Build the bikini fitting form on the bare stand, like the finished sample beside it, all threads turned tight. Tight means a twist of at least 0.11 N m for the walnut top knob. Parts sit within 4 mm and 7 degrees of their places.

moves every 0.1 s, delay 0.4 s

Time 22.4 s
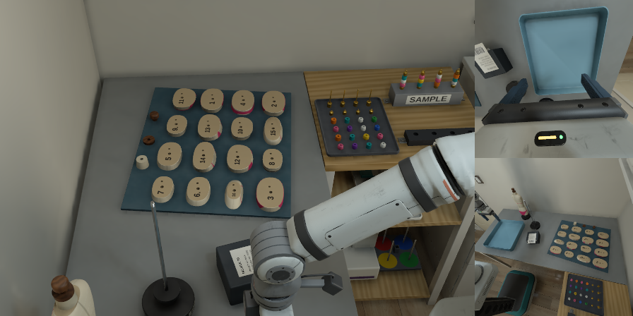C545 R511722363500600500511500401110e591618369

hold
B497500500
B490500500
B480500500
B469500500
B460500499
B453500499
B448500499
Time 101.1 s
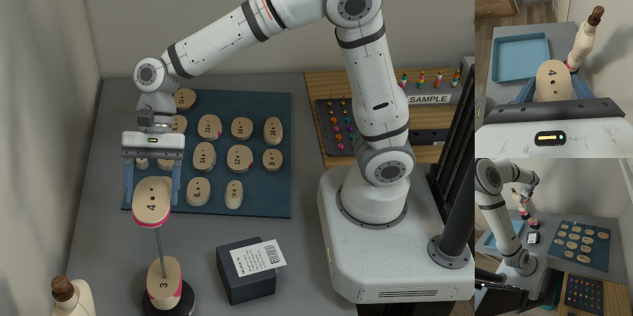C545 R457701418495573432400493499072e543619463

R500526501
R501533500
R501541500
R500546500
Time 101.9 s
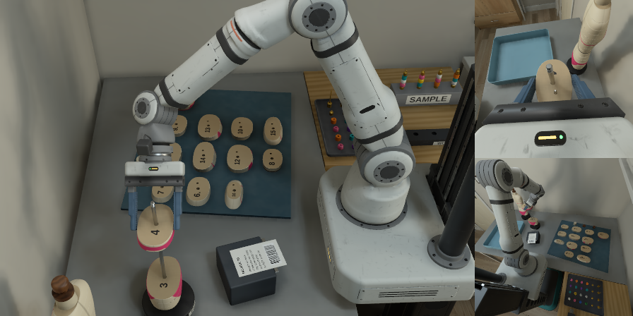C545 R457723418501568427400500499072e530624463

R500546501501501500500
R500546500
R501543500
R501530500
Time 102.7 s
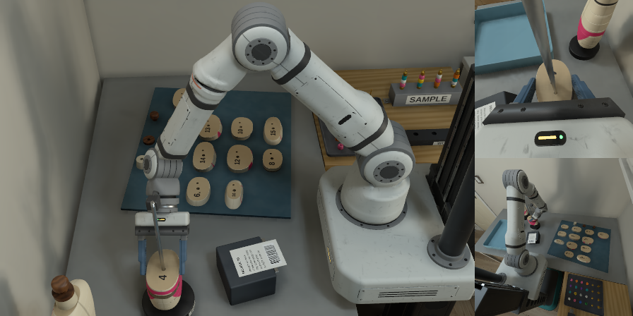C545 R457760418500568427400500500072e507640462

R500501500501500499514
hold
R500500500
R501499500500500500500
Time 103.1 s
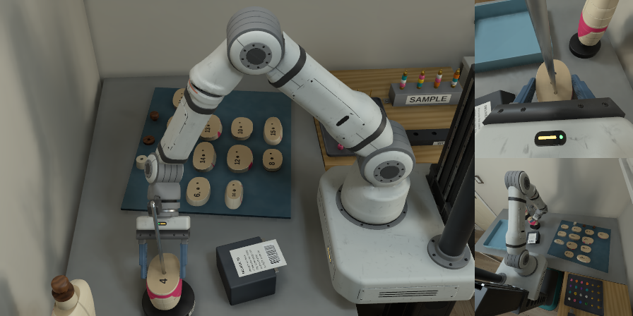C545 R457762418500568427400500500072e504642462

hold
hold
hold
R500493510
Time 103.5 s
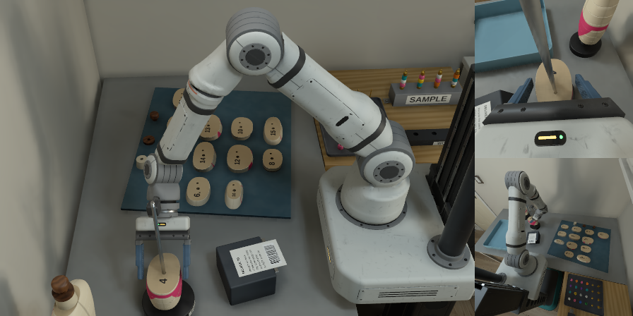C545 R457762418501568427400500500086e504643462

R500486522
R499479539
R499478551500500500496
R497485560500501500500
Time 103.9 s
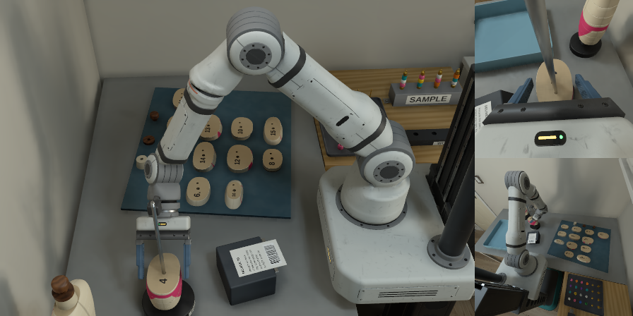C545 R457762418501568427400500500086e504643462

R496496564500502500500
R495506566500502500500
R494512566500502500500
R494515566500502500500
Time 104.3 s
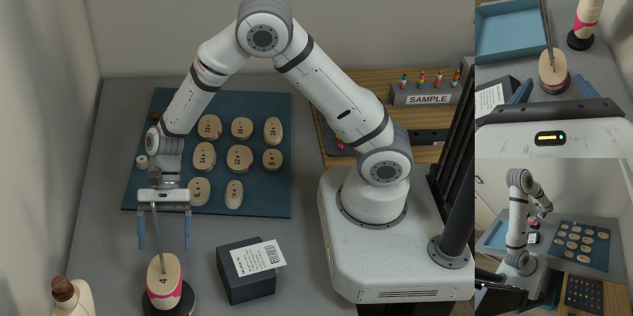C545 R456754435500568427400500500086e509639470

R494515565500502500500
R494514565500502500500
R494513566
R495513566501501500500
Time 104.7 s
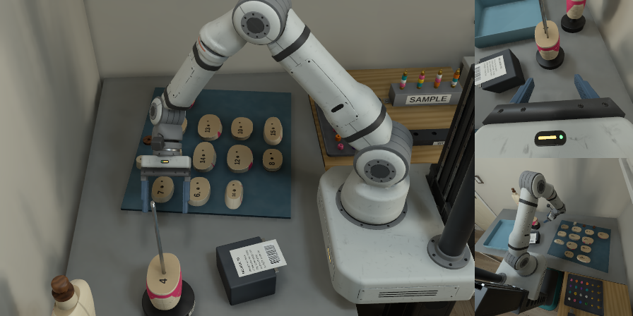C545 R454756462498568427400500503082e508641485

R495512566501501500500
R495512565
R494511565500501500500
R494511564
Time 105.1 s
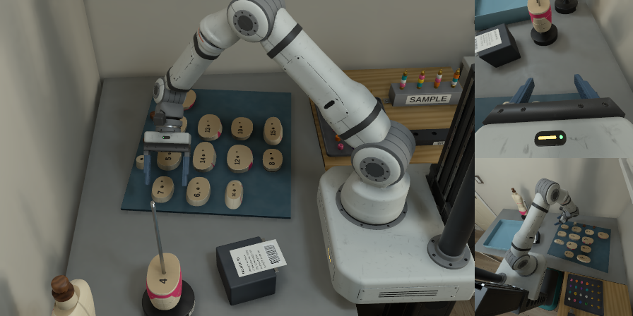C545 R452762489496568427400500505082e506650501

R495512562
R496517551
R497521537
R498521520
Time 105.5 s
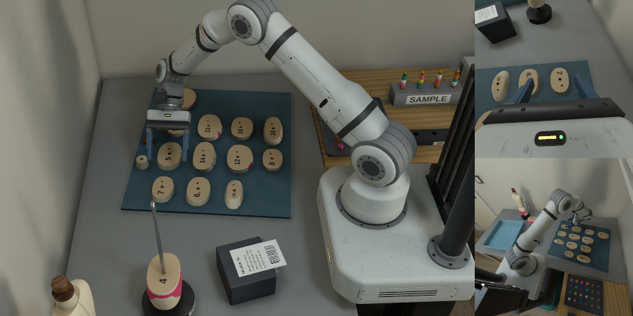C545 R449767516495568427400500506082e506662516

R499517509
R500510502
hold
hold
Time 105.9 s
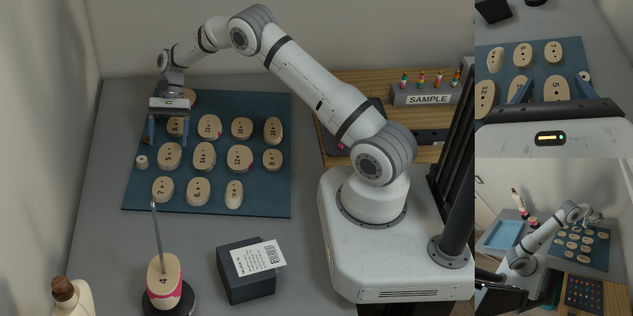C545 R448774535495568427400500506082e505677527

hold
R499507500500500500497
R498514501500500500497
R498518501
R499516501
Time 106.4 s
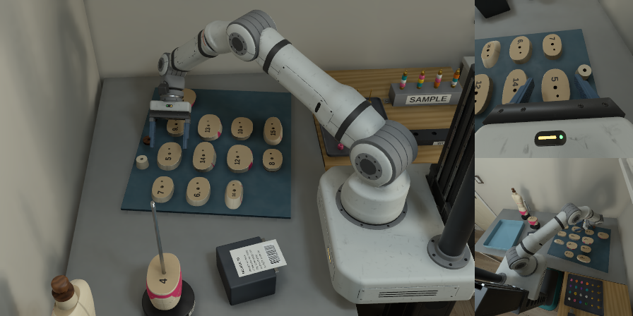C545 R448777537495568427400500507082e505681529

R500515500
R500512500
R500507500
R500502500
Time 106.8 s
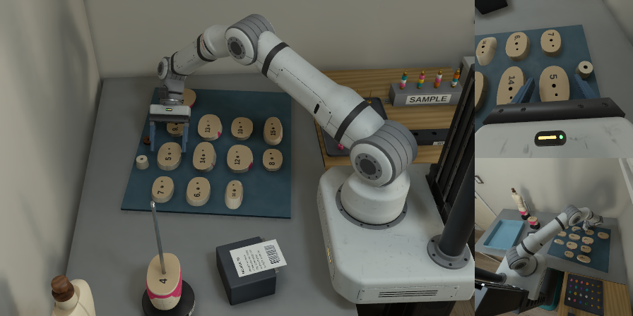C545 R447782537495568427400500506079e504685530

hold
R500501500500500500487
hold
hold
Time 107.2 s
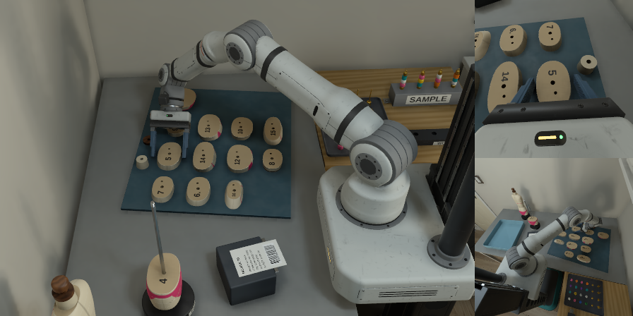C545 R447787537495568427400500507079e503689531

hold
hold
hold
R500490499
R500477498
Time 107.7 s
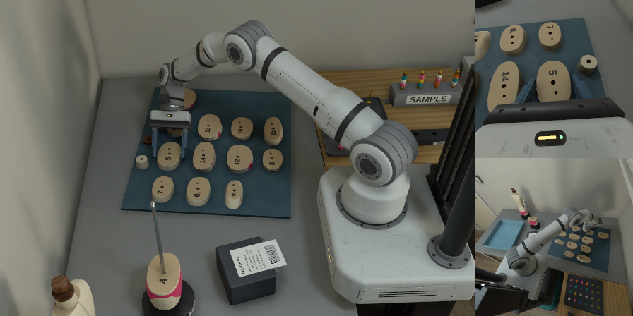C545 R447787537495568427400500507070e503689531

R500461492500502500500
R500454483500504500500
R499450471500506501500
R499449460499508501500
R499449455499508501500
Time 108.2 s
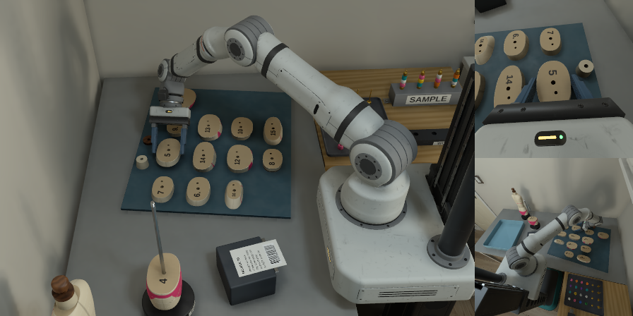C545 R447781536495568427400500507069e504686530

R500449454499508500500
R500449454499508500500
R500449454499508501500
R500450454499507501500
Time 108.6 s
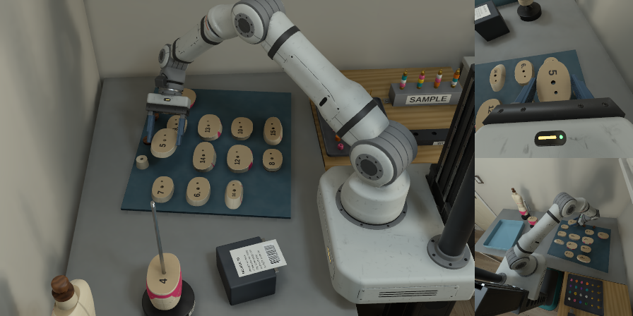C545 R447761523487568428401499517069e508665522

R500450453499506501500
R501451453499505501500
R502451452500504501500
R503453451
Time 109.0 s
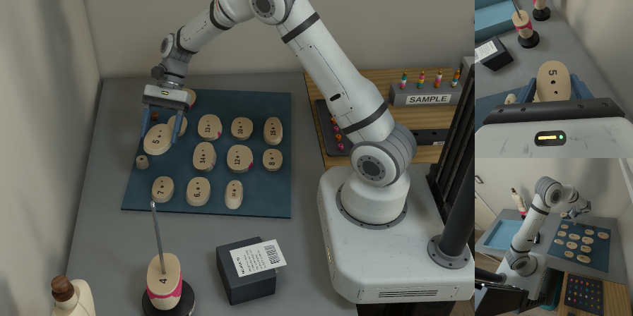C545 R447740504478567429404498528069e516644507

R503454450500501501500
R504455450501499501500
R505456449502496501500
R508460445502491500500
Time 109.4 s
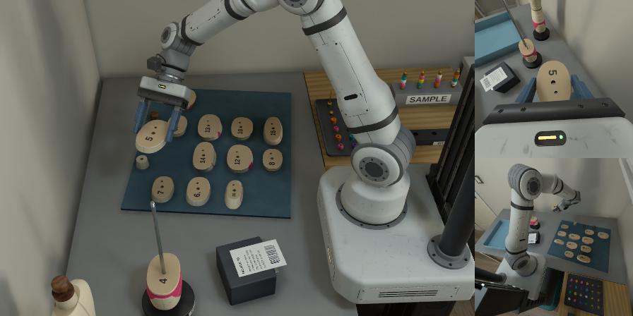C545 R447720485473567431406497534069e528629491

R510466442503486500500
R512476439504481501500
R514485437504478501500
R512495438503483500500
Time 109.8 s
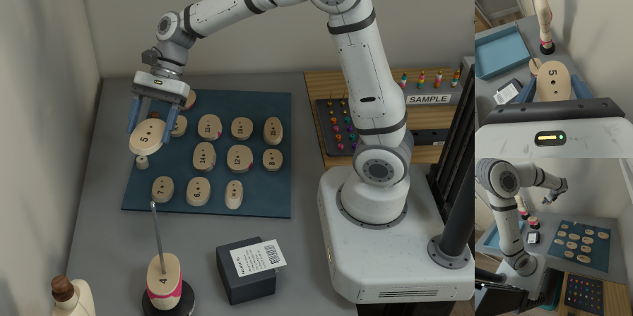C545 R449702464474568432405495531069e541620478

R508502442502490500500
R505507453
R504510465
R502511478
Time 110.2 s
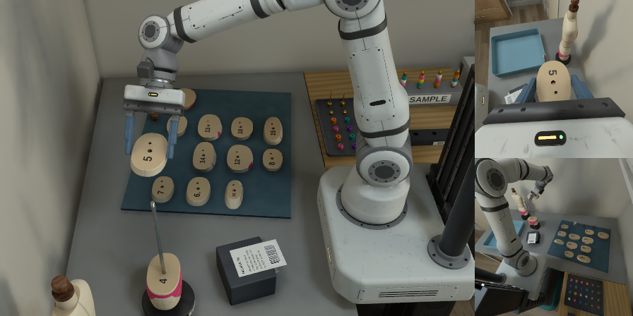C545 R455693439492572431400493505069e546618469

R501511486
R500507493
hold
hold
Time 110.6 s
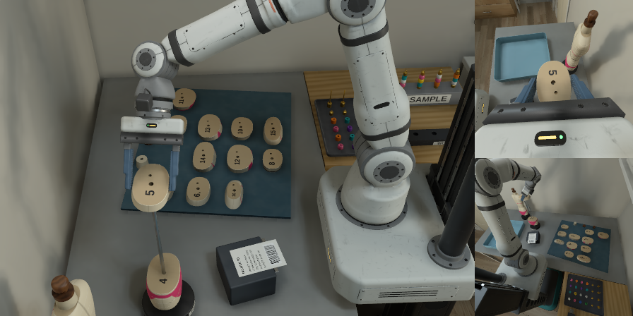C545 R457696421495573432400493499069e545618464

hold
R500500500
R501502500500499500500
R501506500
R501510500
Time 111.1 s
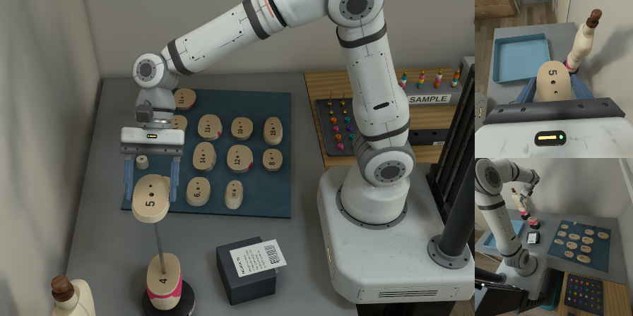C545 R457699418495573432400493500069e544618463

R500511500
R500511500
R500514500496500496500
R500518501493500493500
R499523501494500494500
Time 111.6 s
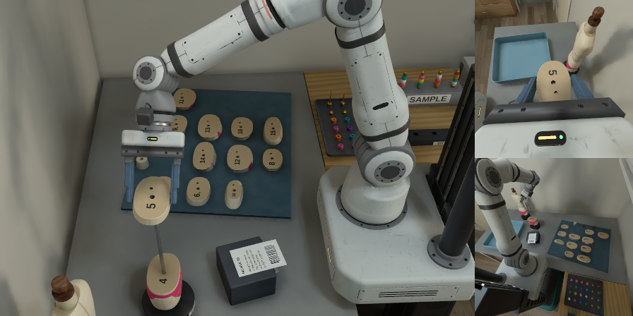C545 R457701418496573432400493499069e543619463

R500526501
R501532500
R500538500
R499542500
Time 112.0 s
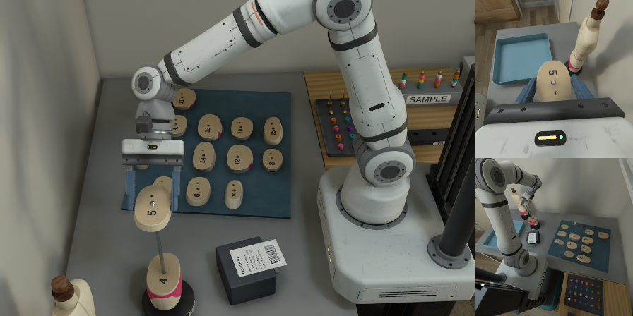C545 R457707418499570428400498499069e538621463

R500542501
R501542501
R501542501
R500542501
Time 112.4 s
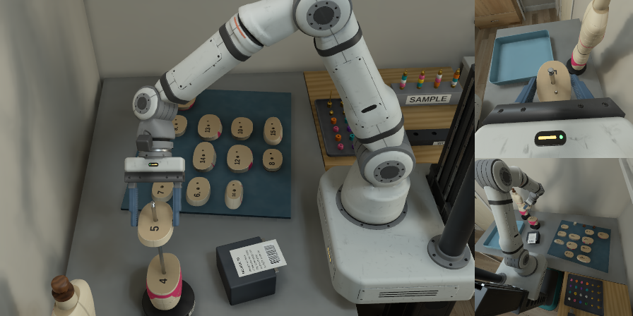C545 R457720418501568427400500499069e530624463

R500541501
R500542501
R500540501
R500528501
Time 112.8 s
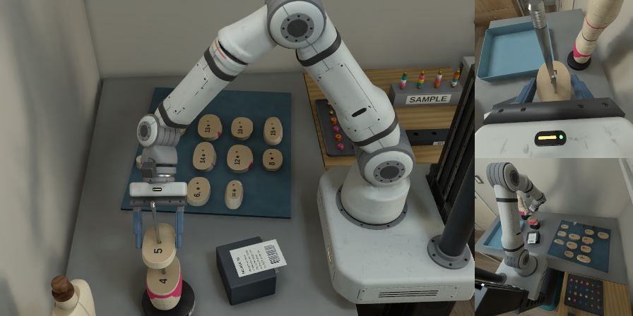C545 R457737418501568427400500499069e520630463

R500514501
R501504501
hold
hold
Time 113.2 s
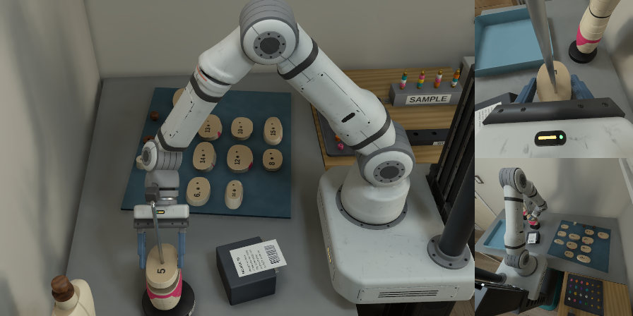C545 R457754418501568426400500499069e509638463

R500500501501500499514
hold
hold
hold
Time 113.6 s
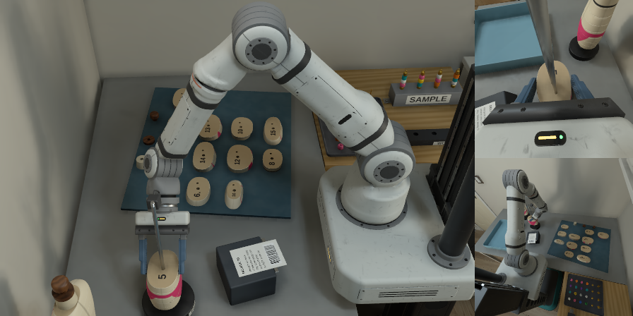C545 R457758418500568426400499499069e507640463

hold
hold
hold
R501493509
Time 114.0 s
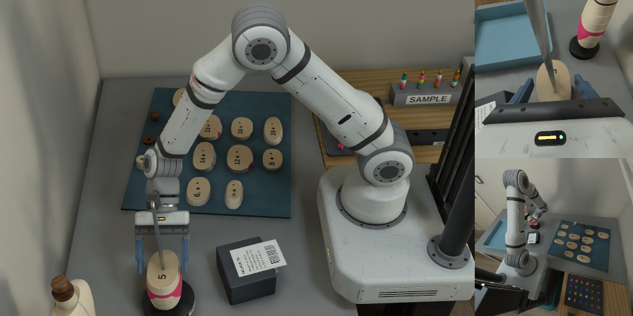C545 R457758418501568427400500499083e507640463

R501486520
R501480537
R501480549499501500500
R504489558499502500500
R508501561499502500495
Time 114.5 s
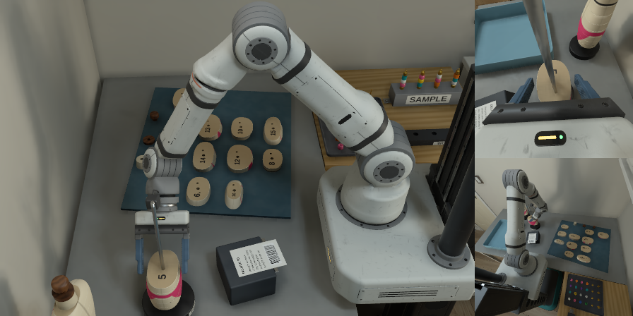C545 R457757419501568427400500499083e507640463

R511514561499503500500
R511521560499503500500
R512523560500503500500
R512522560
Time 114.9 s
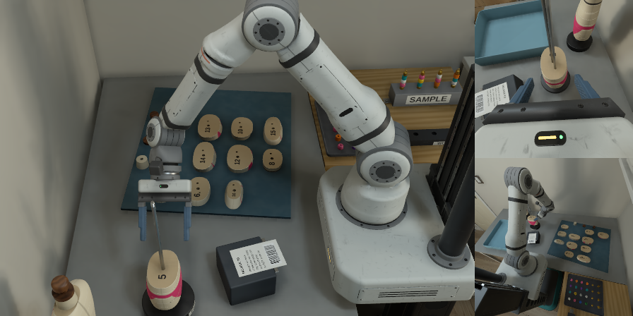C545 R457750438499568426400500501083e512636473

R513521560501501500500
R513521561501501500500
R513520560
R512520557
